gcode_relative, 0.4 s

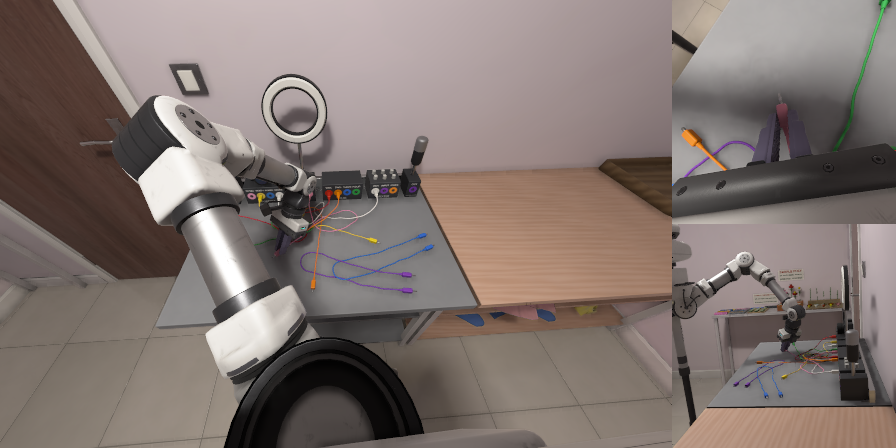R 676 125 844, -36 38 -85, 73 69 0, 12. Base. Camera 249 -7 1412, 67 -6 -74, -9 -100 0

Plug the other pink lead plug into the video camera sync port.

G91 G1 X16.8 Y8.3 Z30.1 A0.1 B-0.1 C-16.4 S0.0
